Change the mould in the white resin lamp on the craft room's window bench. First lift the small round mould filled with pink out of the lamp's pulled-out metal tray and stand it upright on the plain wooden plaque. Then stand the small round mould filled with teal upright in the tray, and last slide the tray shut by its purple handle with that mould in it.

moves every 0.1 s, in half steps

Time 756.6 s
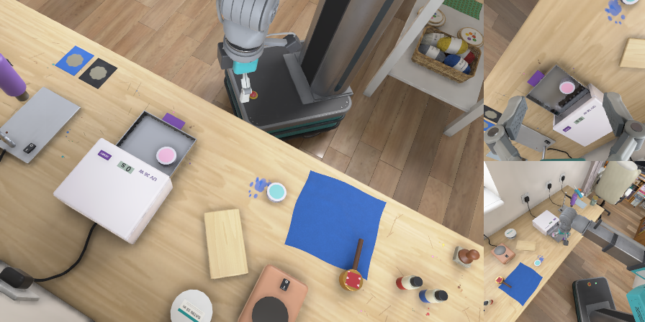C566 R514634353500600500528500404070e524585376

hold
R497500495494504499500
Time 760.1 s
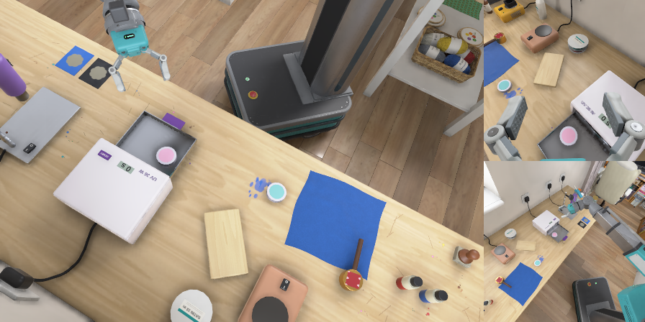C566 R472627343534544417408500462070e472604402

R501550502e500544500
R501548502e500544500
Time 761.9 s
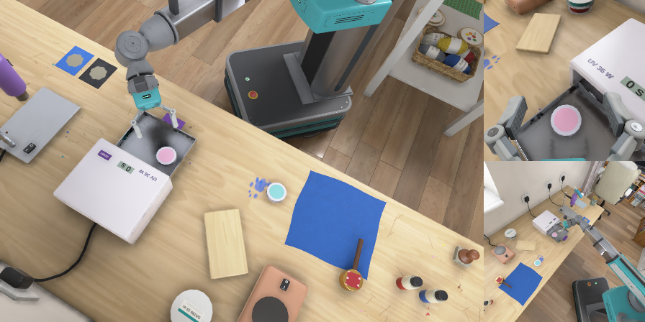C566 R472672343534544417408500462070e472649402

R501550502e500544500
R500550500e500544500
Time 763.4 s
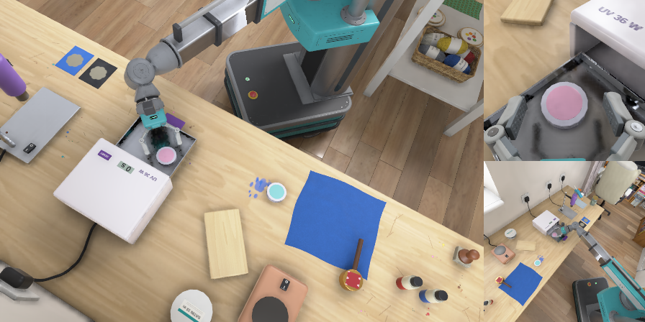C566 R473692342534546418408500462070e473670401

R504522495513500506500
R502520496510498505500
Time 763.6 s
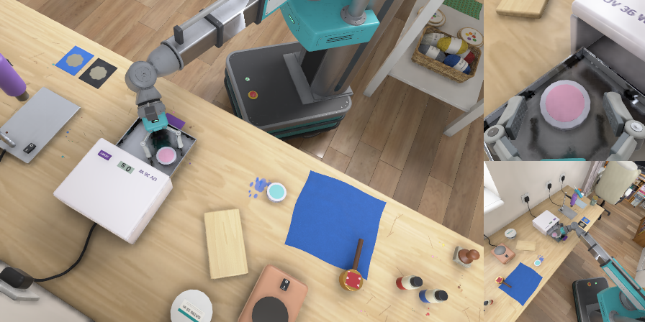C566 R473695342533550420408500462070e474670399

R501516497509498504500
R502512499509500504500
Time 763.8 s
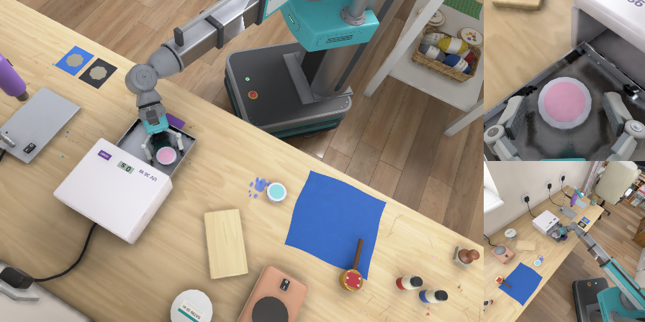C566 R473697341533553422408500461070e474671398

R502508499
R500504500503500501500
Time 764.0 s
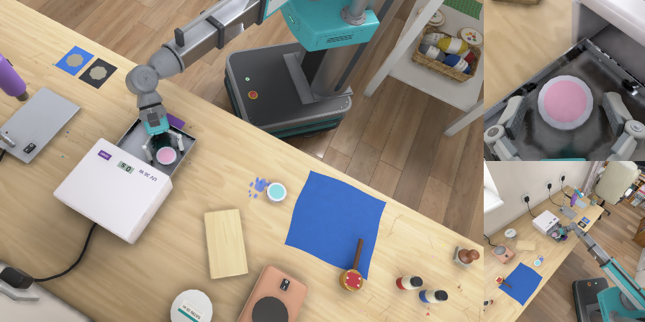C566 R473697341532555423408500461070e474670397

hold
R501498502501500502475
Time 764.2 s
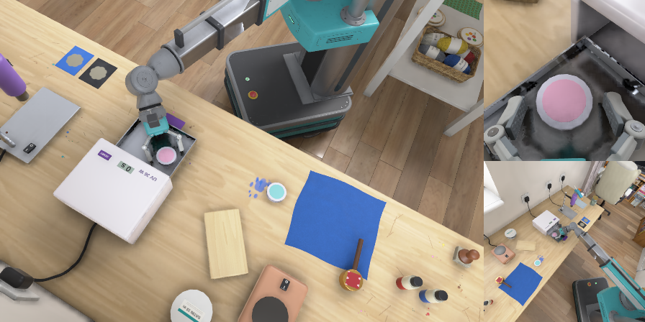C566 R473698341532556423408500461070e474671397

hold
R500498500500500500500
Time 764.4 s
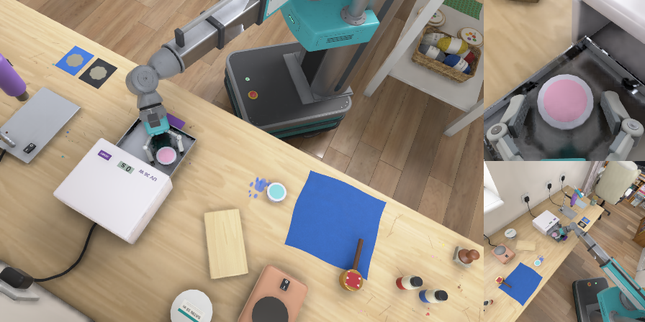C566 R473697341532556424408500461064e474670397

hold
R500500500
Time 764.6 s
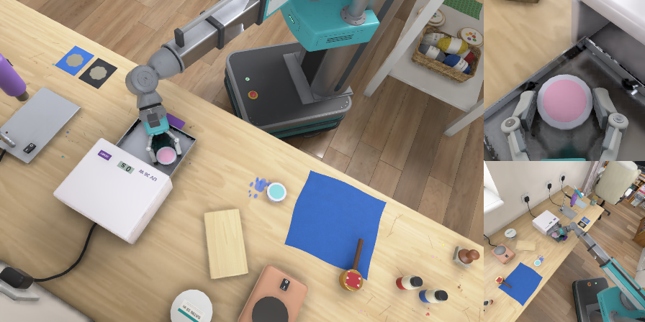C566 R473697341532556423408500461051e474670397

hold
hold
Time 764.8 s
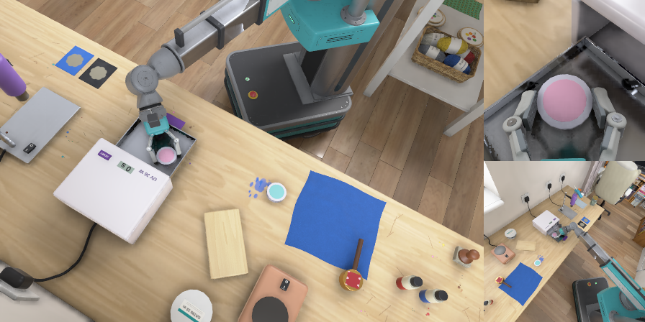C566 R473697341532556424408500461050e474670397

hold
R500500500500500500490
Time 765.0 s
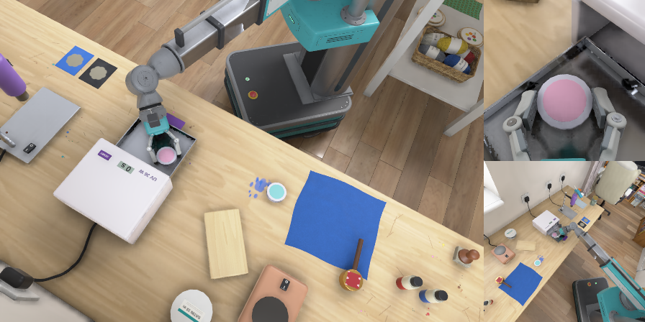C566 R473697341532556423408500461050e474670397

hold
hold
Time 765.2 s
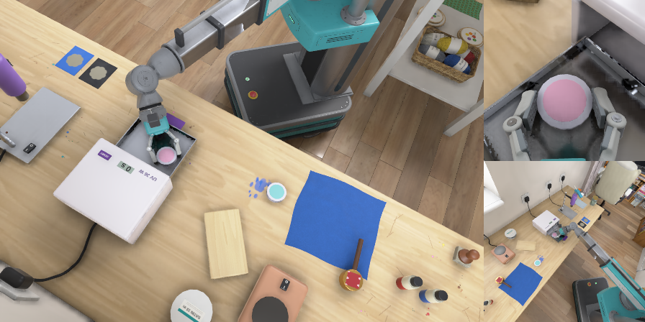C566 R473697341532556423408500461050e474670397

hold
hold
